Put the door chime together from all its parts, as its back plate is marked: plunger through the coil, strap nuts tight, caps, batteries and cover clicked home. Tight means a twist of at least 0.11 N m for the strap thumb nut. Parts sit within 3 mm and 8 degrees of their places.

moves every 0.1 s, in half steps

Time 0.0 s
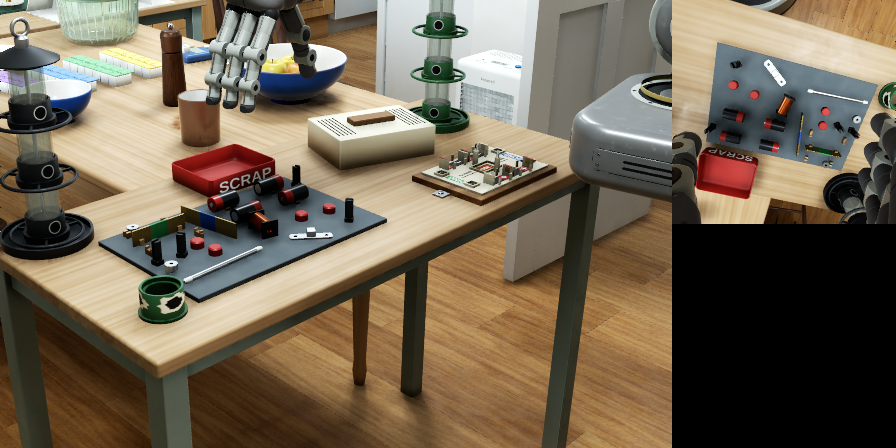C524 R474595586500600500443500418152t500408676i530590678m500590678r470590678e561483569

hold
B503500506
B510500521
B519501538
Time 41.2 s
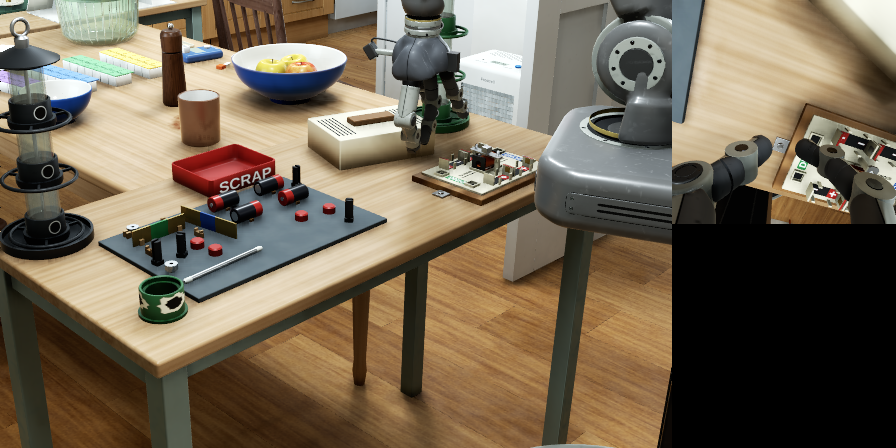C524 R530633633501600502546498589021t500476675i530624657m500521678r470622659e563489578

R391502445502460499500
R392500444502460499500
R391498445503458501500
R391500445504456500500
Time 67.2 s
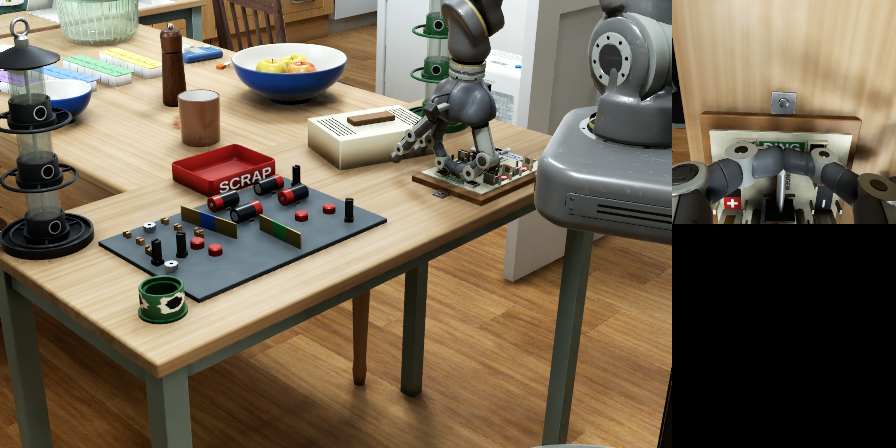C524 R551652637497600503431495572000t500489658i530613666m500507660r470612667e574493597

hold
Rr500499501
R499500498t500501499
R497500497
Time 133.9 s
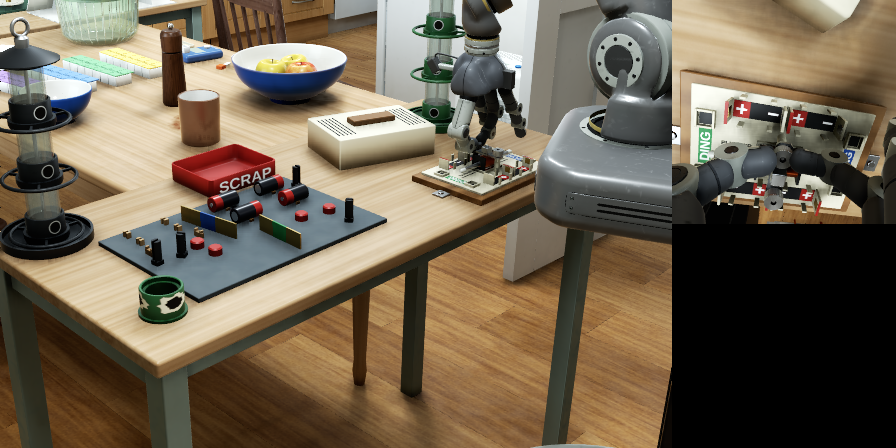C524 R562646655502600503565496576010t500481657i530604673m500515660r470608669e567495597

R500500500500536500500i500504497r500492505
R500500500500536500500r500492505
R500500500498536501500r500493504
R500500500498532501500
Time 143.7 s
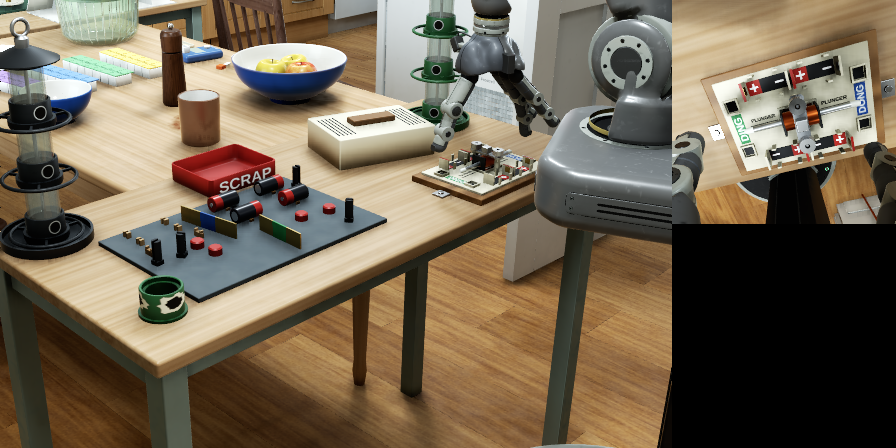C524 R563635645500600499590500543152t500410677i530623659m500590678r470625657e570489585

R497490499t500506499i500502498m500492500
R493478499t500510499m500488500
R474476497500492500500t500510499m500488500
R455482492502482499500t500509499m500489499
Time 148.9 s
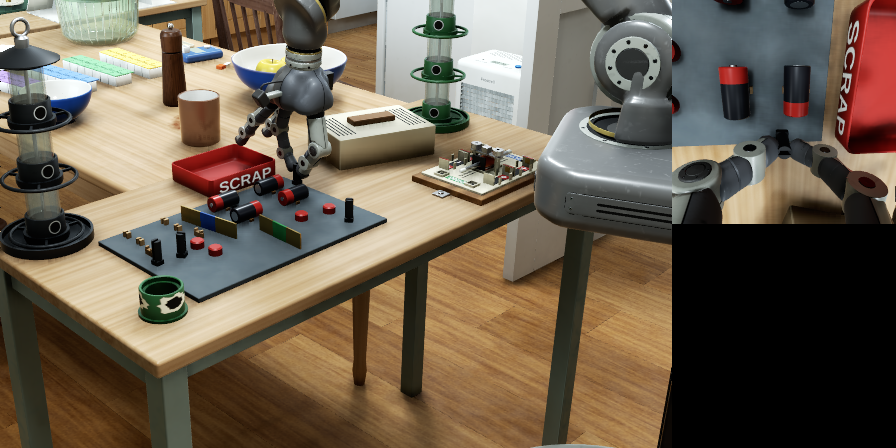C524 R482644634493600507434491574007t500484675i530617663m500514677r470618662e543504589

R555464505506500499500i500492506r500492506
R588474510511498499500i500492505r500492505
R607486512514498498500i500492505r500492505
R613496511514498498500i500492505r500492505
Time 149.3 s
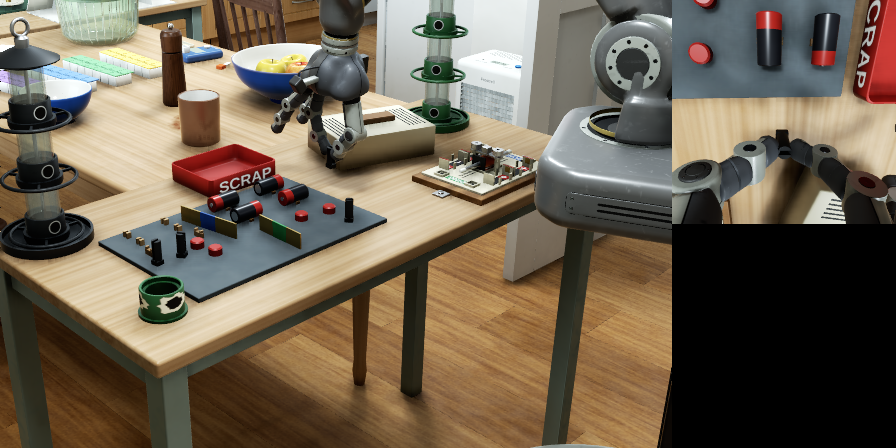C524 R500638636494599515433485572007t500484675i530607670m500514677r470608669e553496584

R615500510517498499500i500492505r500492505
R616500512519500498500i500493504r500492504
R612500509517500499500i500496502r500492504
R611502510514498498500
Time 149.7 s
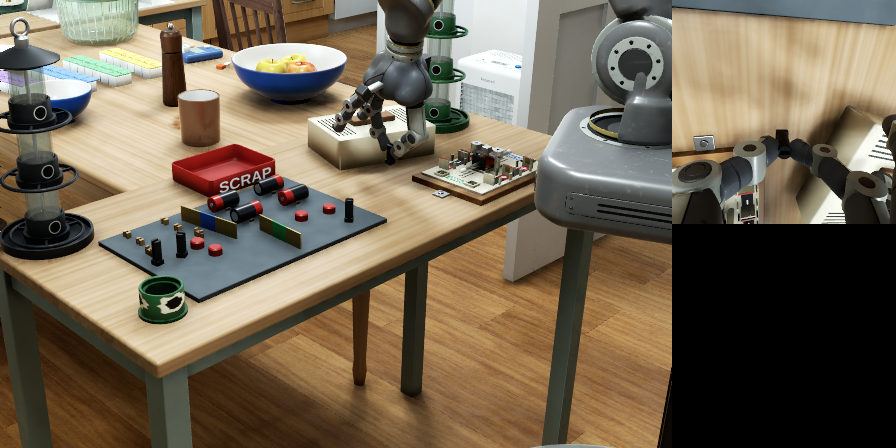C524 R522638639494596526432477570007t500484675i530599675m500514677r470599674e563489577

R602502510514498498500
R586502509513500499500i500498500r500498501
R561508507
R538514506504500498500i500498501
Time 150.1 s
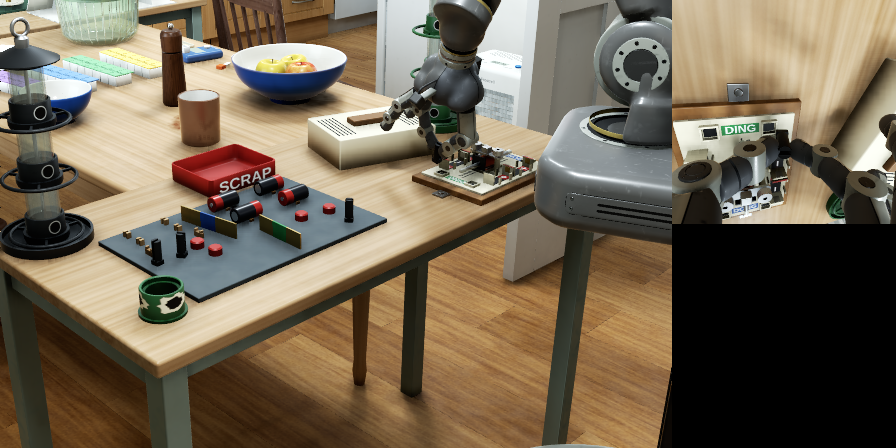C524 R544639641493593535431470566007t500484675i530596675m500514677r470595676e566487574

R518510505
R504502498501500497500
hold
hold
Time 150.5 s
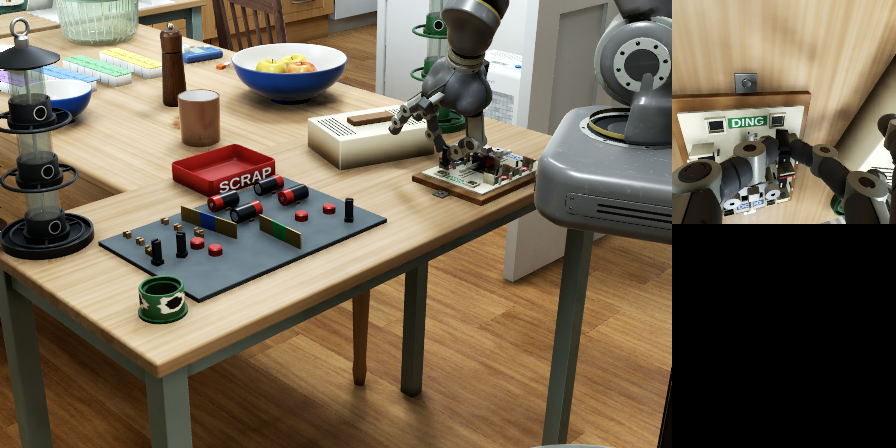C524 R547640641494593536431470566007t500484675i530596676m500514677r470595676e564488574

R496508495498500501500
R492516488496500502500
R494516492
R497512499
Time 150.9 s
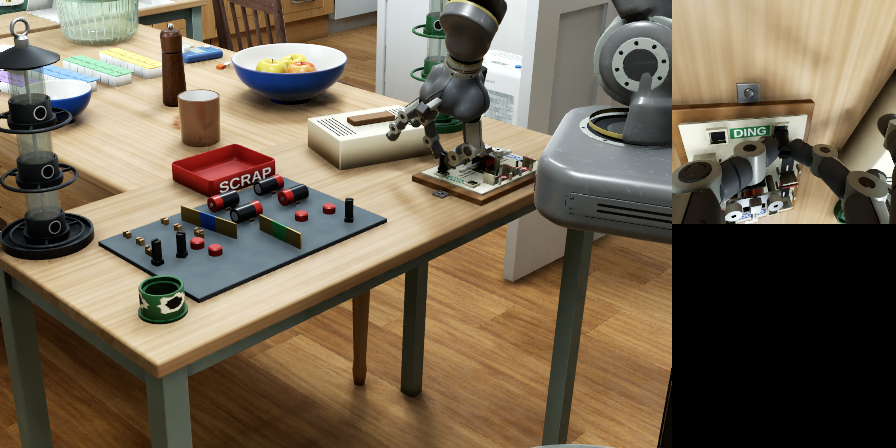C524 R546643640494594534431471566007t500484675i530596676m500514677r470595676e562489575

R500506500
hold
R501502497
R500502496
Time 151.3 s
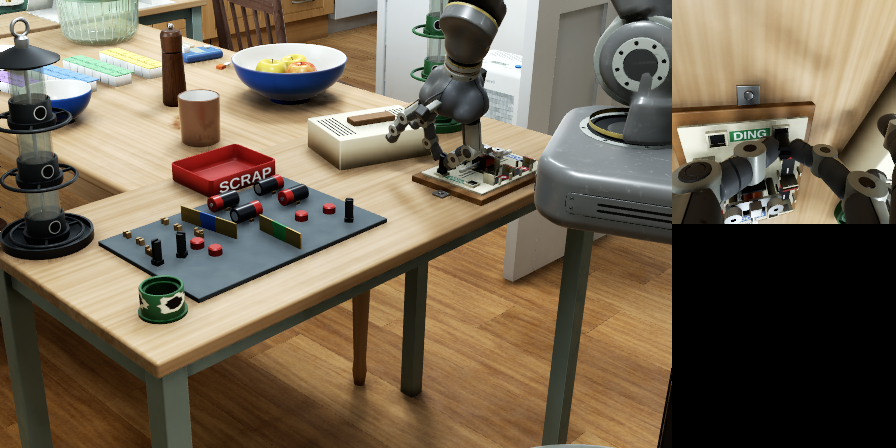C524 R545643639493594534431471566007t500484675i530596676m500514677r470595676e561489575

R500502491
R502502490498500501500
R502502495494500501500
R502502499491500500500
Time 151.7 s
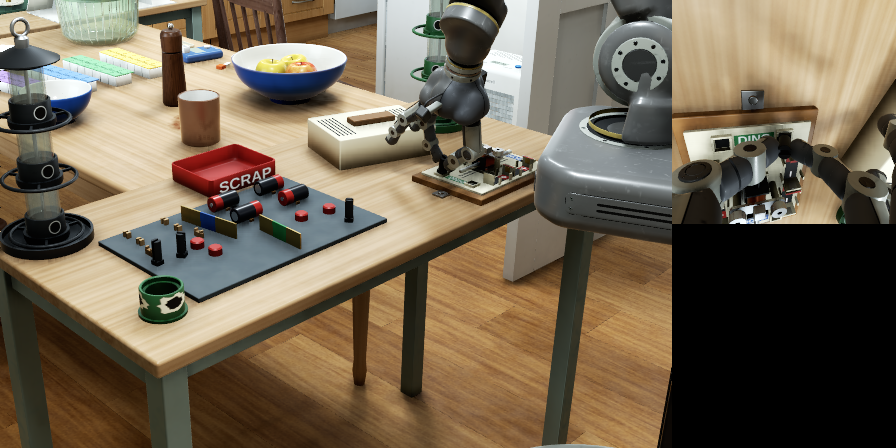C524 R545644638493594534431471567007t500484675i530596676m500514677r470595676e563489576

R502500504489500501500
R502500504488500499500
R503502505488500499500
R502500504487500501500
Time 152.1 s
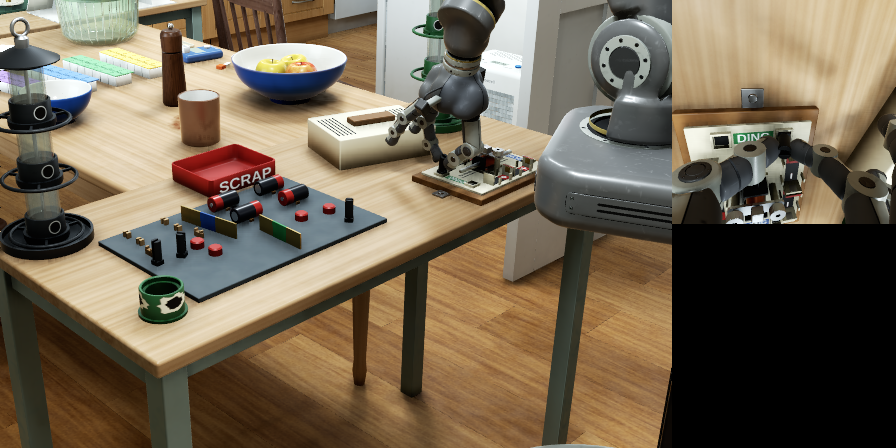C524 R545644639493596527431476569007t500484675i530596676m500514677r470595676e571488584

R503500505485500500500
R502502508482500499500
R500504509480500500500
R502502508483500501500
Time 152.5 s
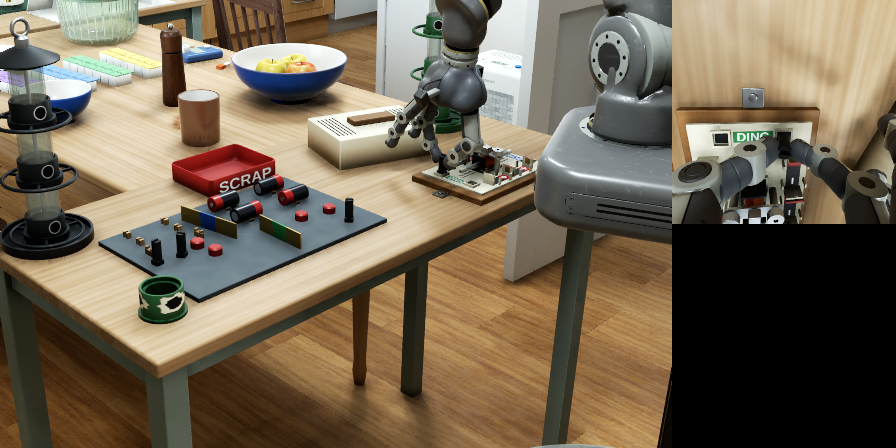C524 R545644641493599514431485571007t500484675i530596676m500514677r470595676e579489593

R502504508485500500500
R501504506487500501500
R500502504492502502500
hold
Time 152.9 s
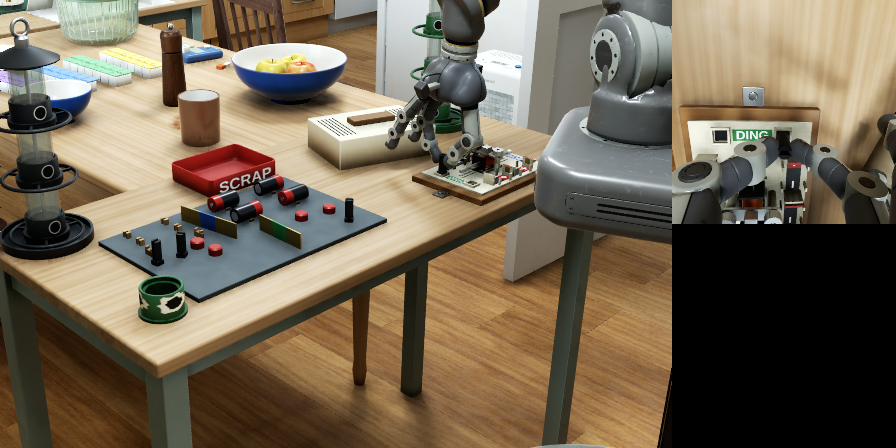C524 R546644642492600506431491572007t500484675i530596676m500514677r470595676e583491598

R500502500500500500500
hold
R500500500
hold
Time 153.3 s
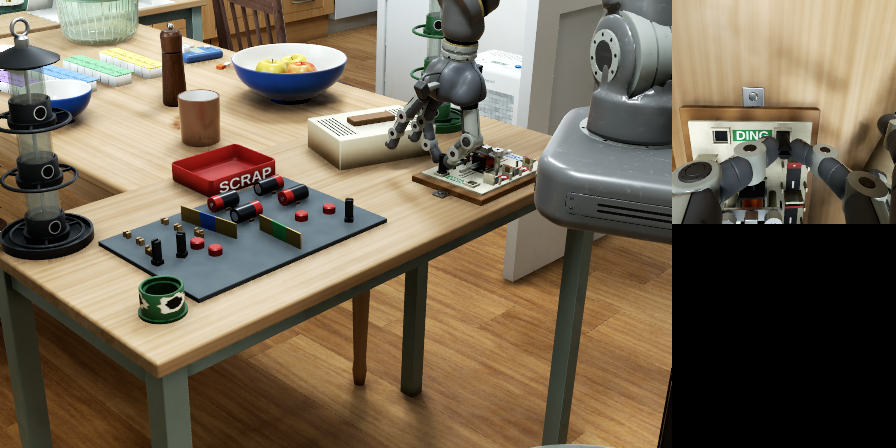C524 R546644642492600505432491572007t500484675i530596676m500514677r470595676e583491598

hold
hold
Rt500511496i500499500m500483493
Rt500503499i500499500m500495498
Rt500499500i500501500m500501500
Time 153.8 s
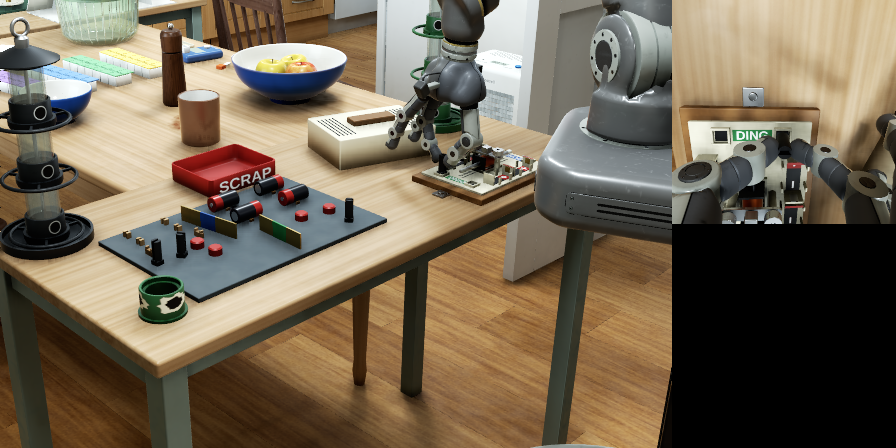C524 R545644642492600505432491572008t500483675i530595676m500515677r470595676e583491598

Rt500498500i500501500m500502500
Rt500497500m500502500
Rt500495500i500501499m500504500r500502499
Rt500494500i500515492m500505500r500515492
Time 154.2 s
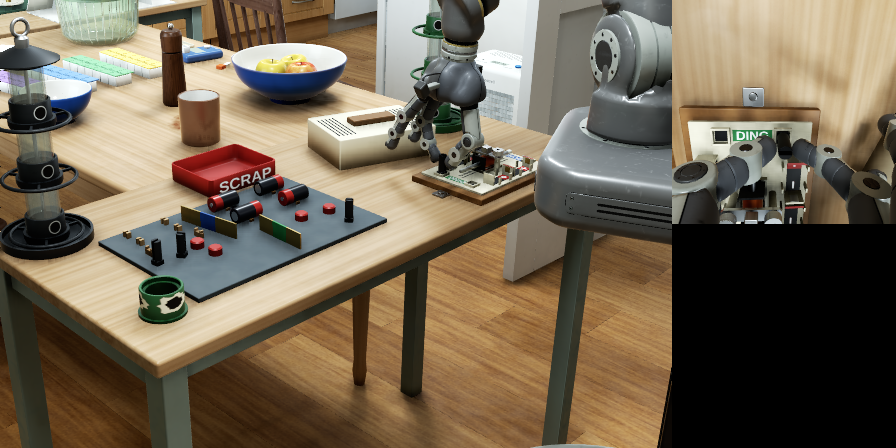C524 R546644642492600505432491572014t500481675i530596676m500518678r470595676e583491598

Ri500517490r500517491
Ri500516490r500516490
Ri500512491r500515489
R499494498i500512490r500512490
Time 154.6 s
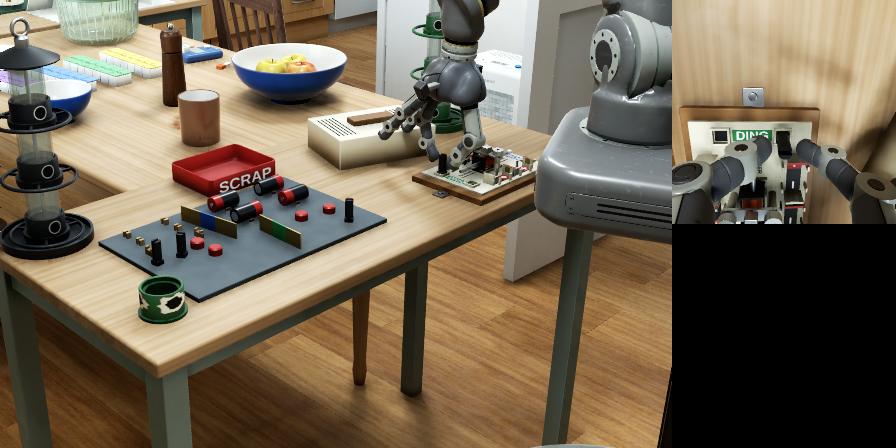C524 R545644642492600505432491572023t500476676i530617664m500522678r470618663e583491598

R491476491500498500500i500509492r500509493
R478462477500492500500i500506495r500505496
R451466448500482500500
R426480422499472498500
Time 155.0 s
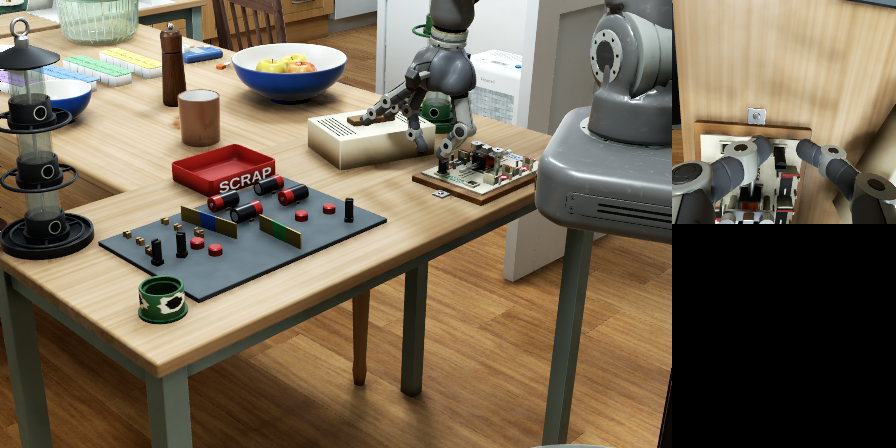C524 R538637633492600505425491565023t500476676i530625657m500522678r470624657e583488591

R415492412501464497500
R411498409502460499500
R413500408500460500500
R414502410500462500500
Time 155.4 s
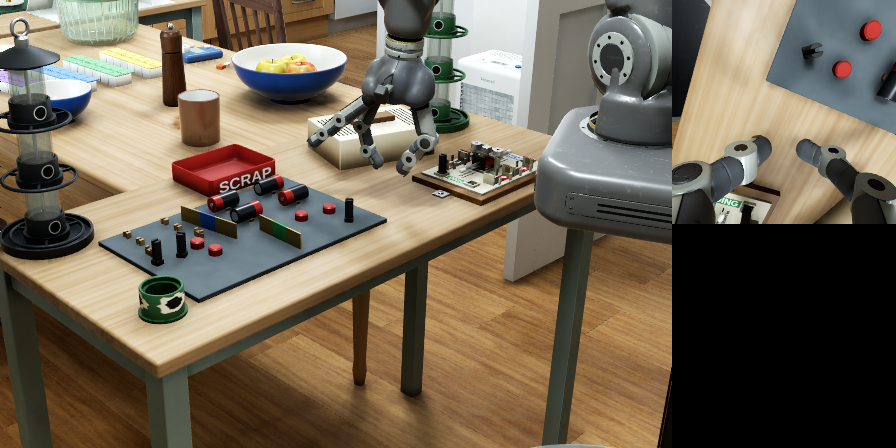C524 R518637613492600503409491540023t500476676i530625657m500522678r470624657e576487585

R419502416500466500500
R430502429501474502500
R450508450499484503500
R470512468498490501500
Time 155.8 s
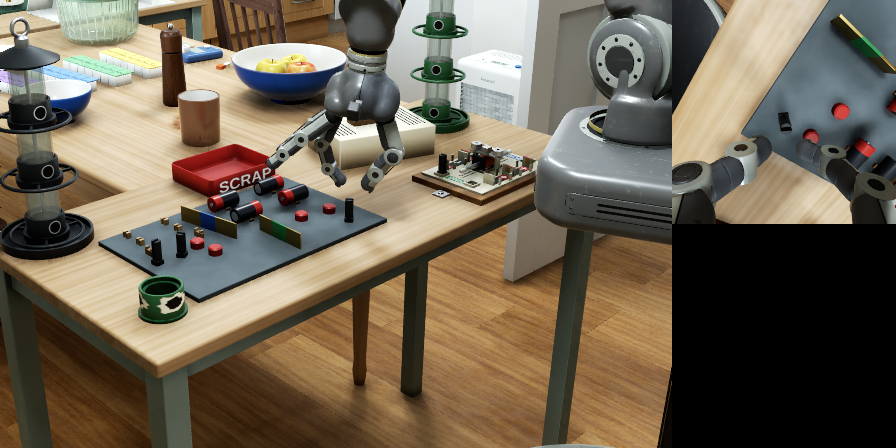C524 R504638599491600503403491523023t500476676i530625657m500522678r470624657e567489583

R487510486
hold
hold
hold
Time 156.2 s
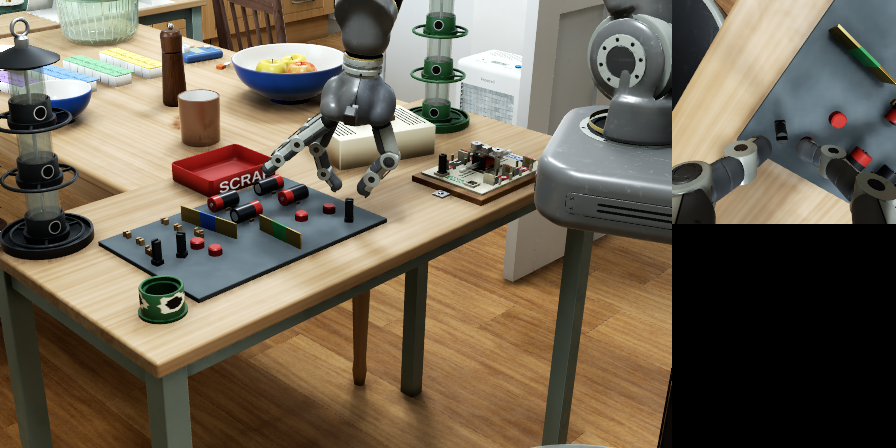C524 R503639598491600502403491522023t500476676i530625657m500522678r470624657e565490583

hold
R498502501500498500500
R498512501500486500500
R498526501501476502500
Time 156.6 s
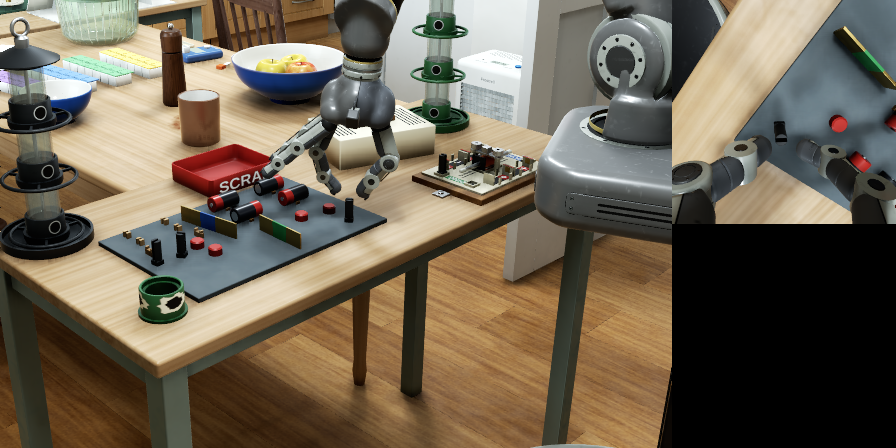C524 R503641598491600502402491515023t500476676i530625657m500522678r470624657e565490585

R499530503501482502500
R501526502
R500516500
R500506500500500500500
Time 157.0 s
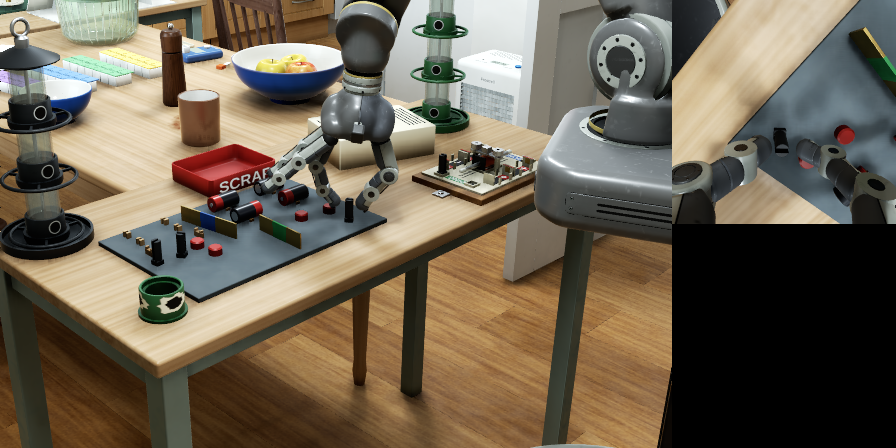C524 R503646598491600501401490509023t500476676i530625657m500522678r470624657e561493588

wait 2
Rt500503500m500497500
Rt500504500m500496500
hold
Rt500504500m500496500
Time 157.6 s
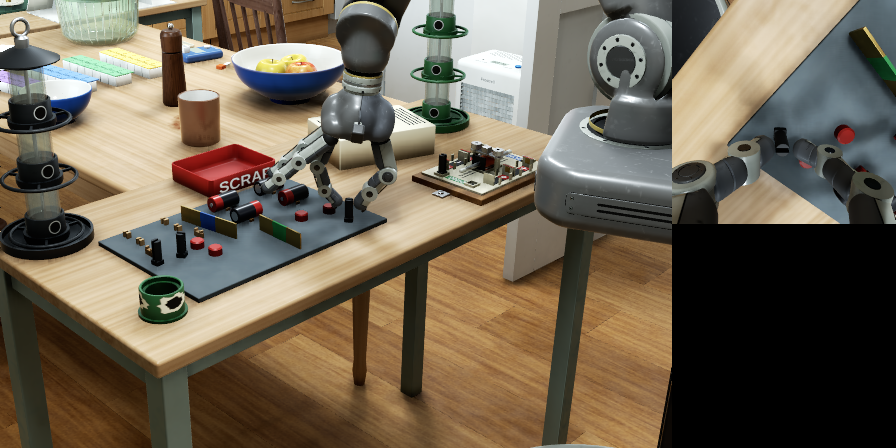C524 R503646598490600501401490509016t500479675i530625657m500519678r470624657e561493588

Rt500504500m500496500
Rt500504500m500496500
Rt500504500m500496500
Rt500502499i500499501m500496498
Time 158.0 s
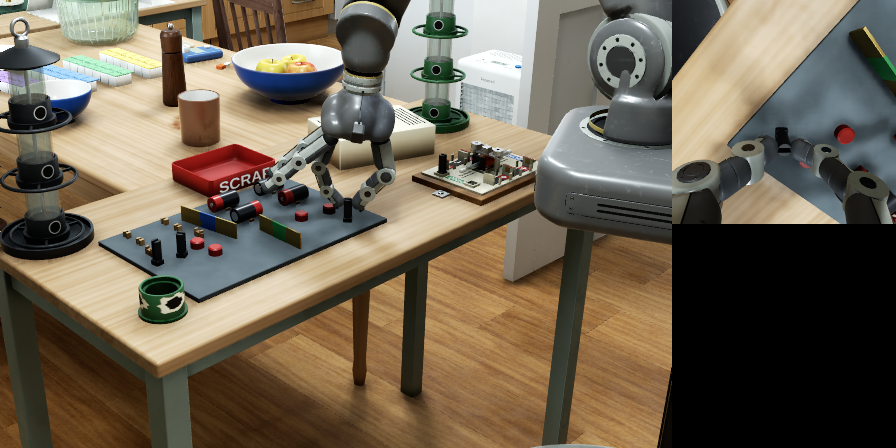C524 R503646598490600501401490509010t500482676i530625657m500516678r470624657e561493588

Rt500508497i500495505m500486494r500496503
Rt500514494i500493506m500477489r500493506
R502496499t500516493i500492506m500476489r500493506
R503476503t500516493i500491507r500492506
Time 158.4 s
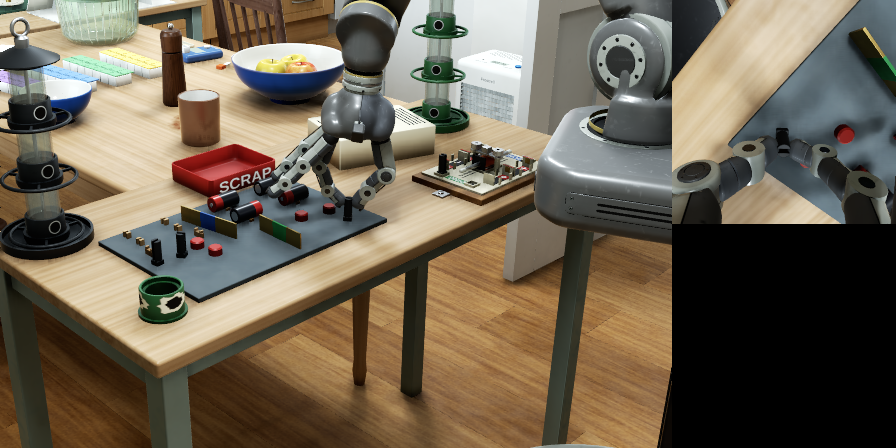C524 R503645598491600501401490509007t500483675i530614666m500514677r470618663e562493588

R511454510500504500500i500494504r500492506
R534442530503510503500i500497502r500492506
R558444553504514505500r500492505
R572458570506518504500i500502499r500492505
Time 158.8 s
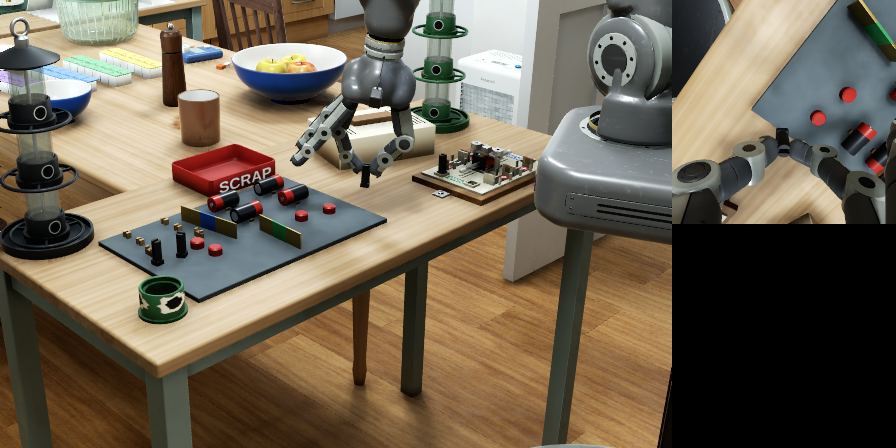C524 R512633607488599505402487517007t500483675i530606672m500514677r470607670e574486581

R582476581506522504500
R584490582508524503500r500494503
R587496583511524504500
R586500581511526504500r500495502
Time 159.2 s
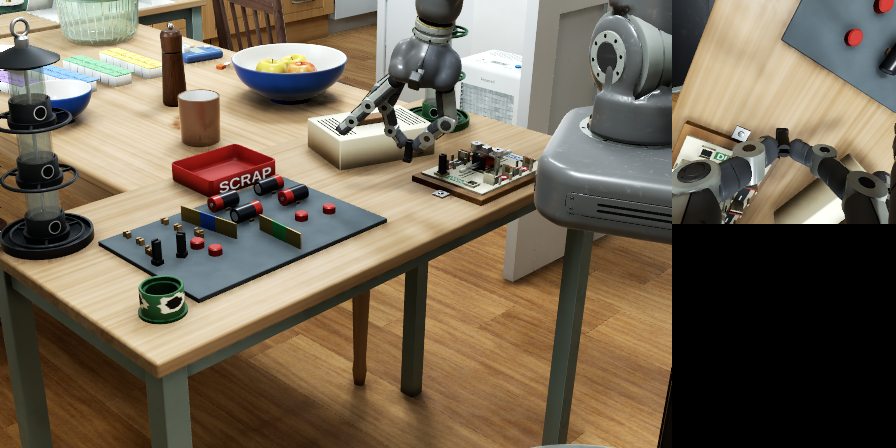C524 R529631624486598512407483532007t500483675i530608670m500514677r470601674e584483577

R586500581510526502500r500495502
R584500582512526501500
R584500582512526501500t500516493r500496502
R586500581512526501500
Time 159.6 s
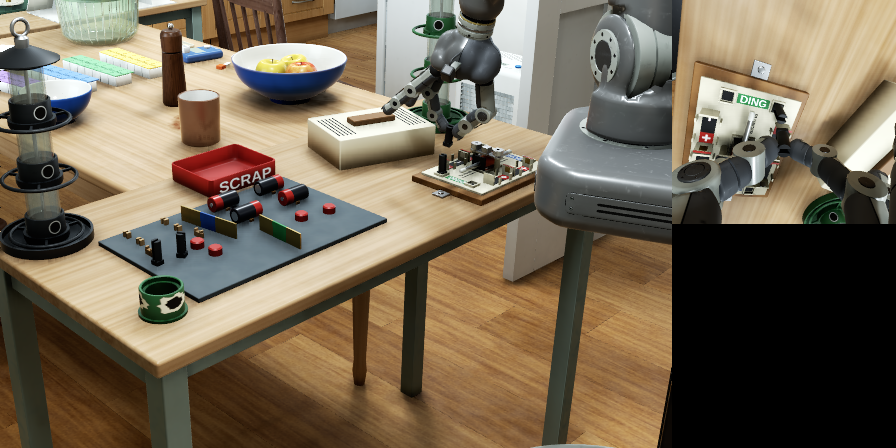C524 R551631644488596524417477551007t500483675i530608670m500514677r470596676e589483579

R587500583512526501500
R584502582512524501500
R582508581511522499500
R573520572508518498500
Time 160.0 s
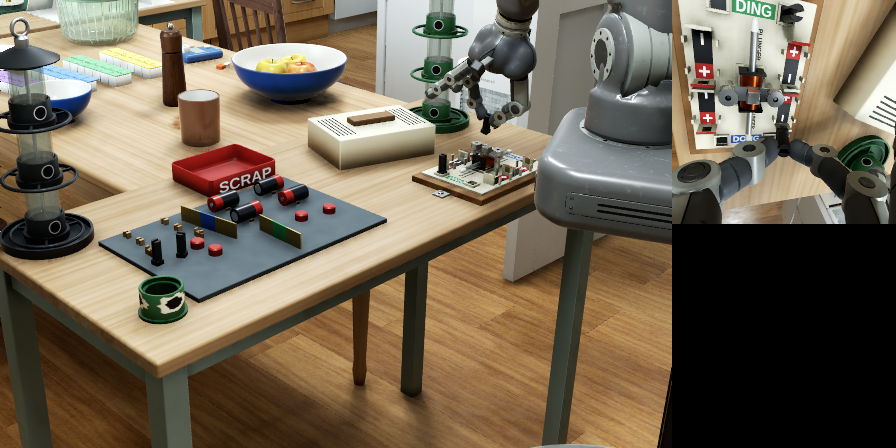C524 R569632663492594532427472563007t500483675i530608670m500514677r470594677e592485586

R559532561508514498500
R537538538506510499500
R517536517
R504522505
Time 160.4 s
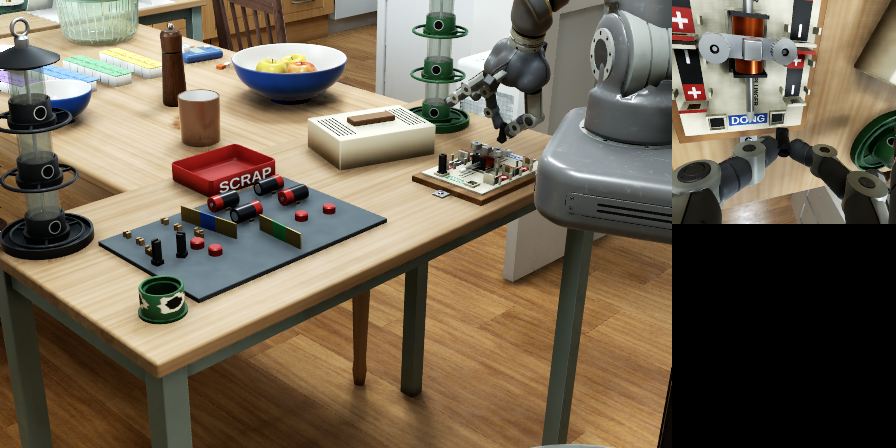C524 R577640670494593535431470566007t500483675i530608670m500514677r470594677e591489596

R498506501502500499500
R499500498
hold
R497502499
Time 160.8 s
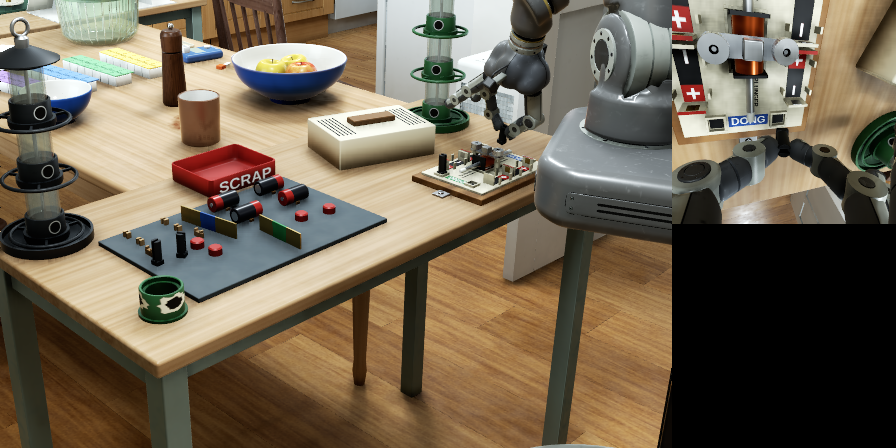C524 R577640670494593536431470566007t500483675i530608670m500514677r470594677e590490597

R493508494498500501500
R490514492496498500500
R493514494
R497512499498500501500
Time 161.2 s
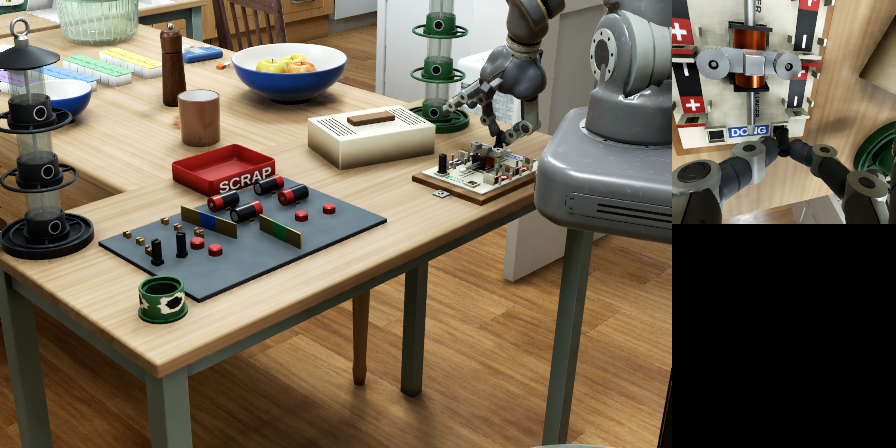C524 R575643668494594534431471566007t500483675i530608670m500514677r470594677e589491599

hold
hold
R501502497
R499502494
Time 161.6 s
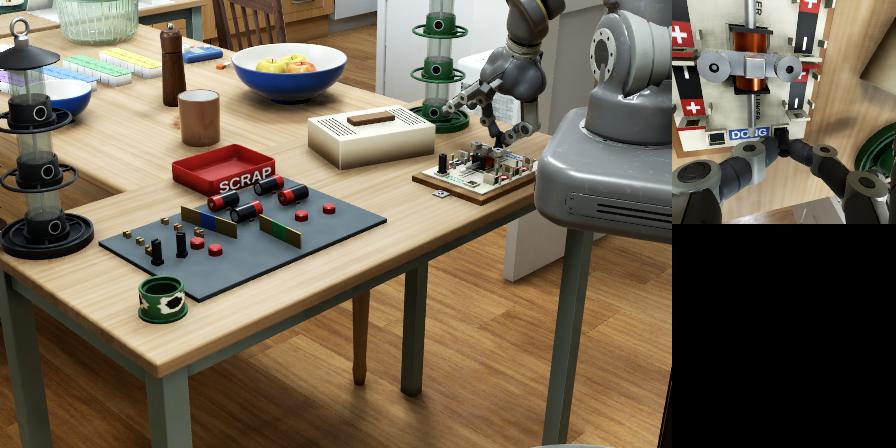C524 R575643668494594534431471566007t500484675i530608670m500514677r470594677e589491599

R500502491
R500502491
R500502500491500500500
R501502506480500500500
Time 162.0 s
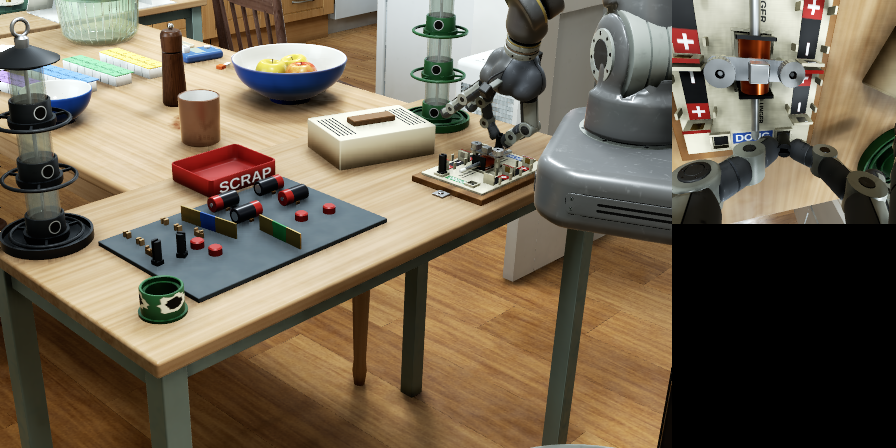C524 R575643667494595530431474568007t500484675i530608670m500514677r470594677e590491599

R503502512474500501500e556516531
R502502514471500500500e553522539
R500504515471500500500e540526543
R500504513477500502500e523524536
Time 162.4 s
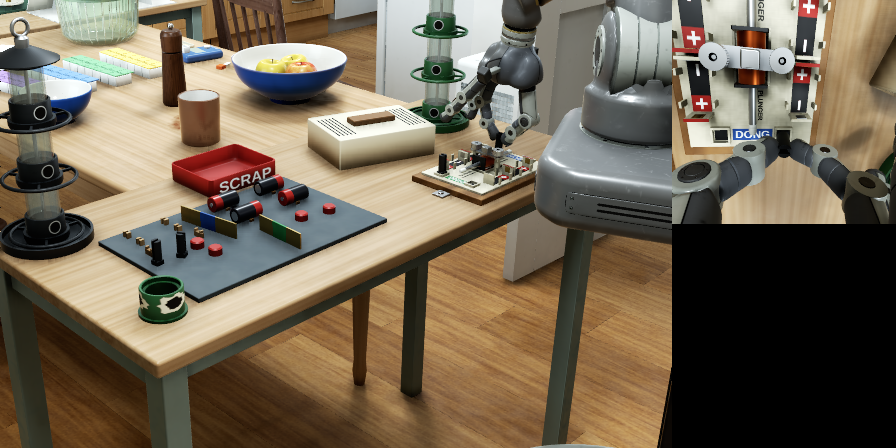C524 R575644670494599510431489571007t500484675i530608670m500514677r470594677e601495607

R500504509486500502500e513516523
R499502503494500501500e505508511
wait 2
Rt500510496m500485494
Rt500502499m500496499
Rt500499500m500501500
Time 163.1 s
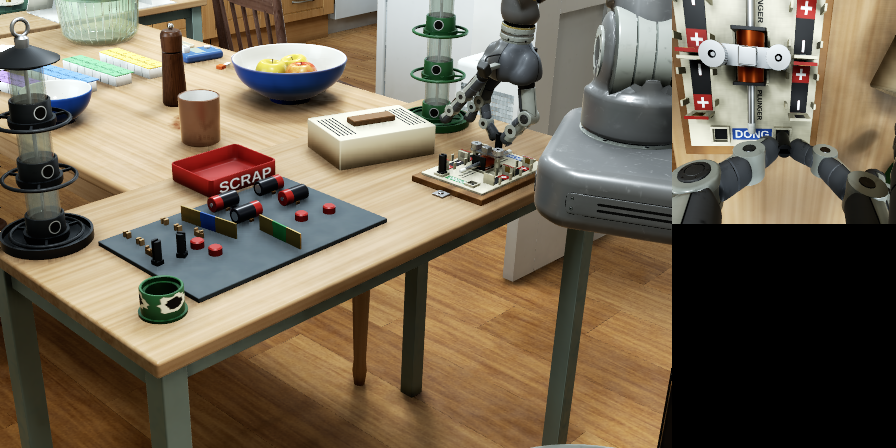C524 R575644671493600505431492572007t500484675i530608670m500514677r470594677e602498610

Rt500497500m500502500
Rt500496500m500503500
Rt500496500m500503500
hold
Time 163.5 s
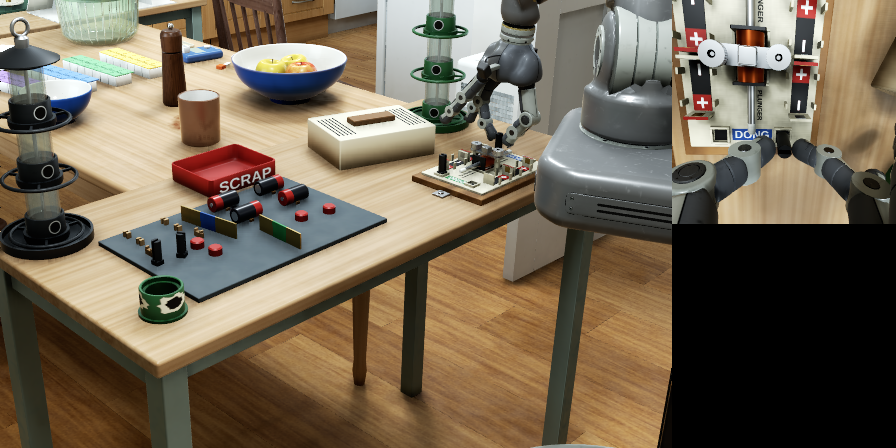C524 R575644670493600505431492572016t500479675i530608670m500518678r470594677e602498610

Rt500497500i500508494m500503500r500515492
Ri500512491r500519489
Ri500512491m500502500r500519488
R497494499t500498501i500508493r500516489
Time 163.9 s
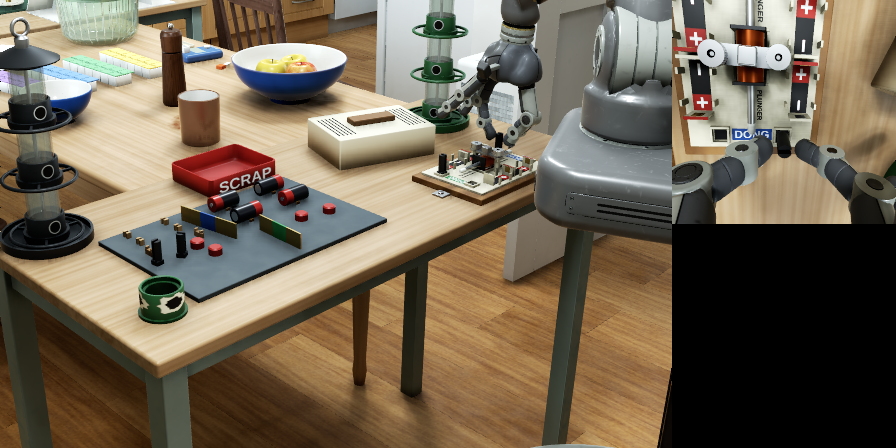C524 R575644671493600505431491572020t500477675i530619662m500521678r470611667e602498610

R493472494i500505495r500511492
R478454481500498500500i500505496r500508494
R447454456500494500500m500501500
R418466437500492500500
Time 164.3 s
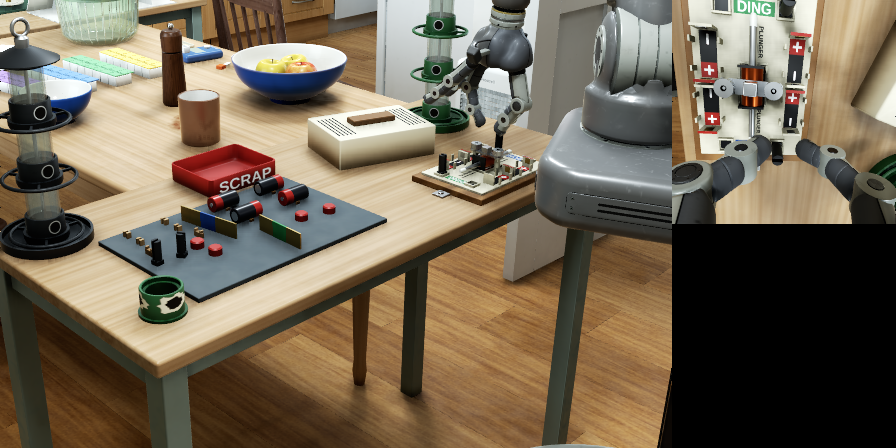C524 R569636666492600505429491570022t500476676i530621660m500521678r470623658e600493603

R405482427500490500500i500504496r500501499
R400494423500488500500
R400500423500488500500i500504497
R401500425500488500500i500505496
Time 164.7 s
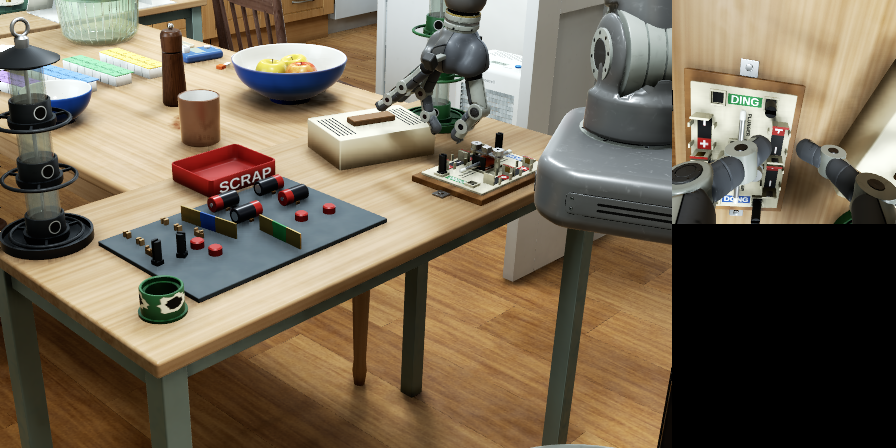C524 R544634647493600505423491563023t500476676i530623658m500522678r470624657e590489595

R403500424498486501500i500503497
R400500423498486501500e464500490
R400500423500486500500e461502492
R401500425500486500500i500503497
